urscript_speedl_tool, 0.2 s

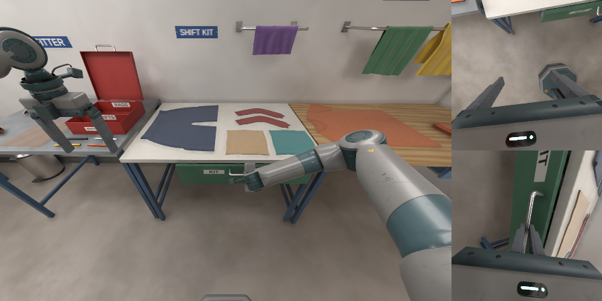R 112 654 563, 0 70 71, 0 -71 70, 12. L -419 305 370, 0 100 0, 100 0 0, 128. Base. Head 0 40. Camera 771, 0 65 76, 100 0 0

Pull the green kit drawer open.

speedl(in_tool([0.001, -0.089, -0.089, 0.00, 0.00, 0.00]), a=5) # right
rq_move(255) # right
speedl(in_tool([0.000, 0.000, 0.000, 0.00, 0.00, 0.00]), a=5) # left
rq_move(0) # left
set_base([0.000, 0.000, 0.00])
set_head([0.00, 0.00])
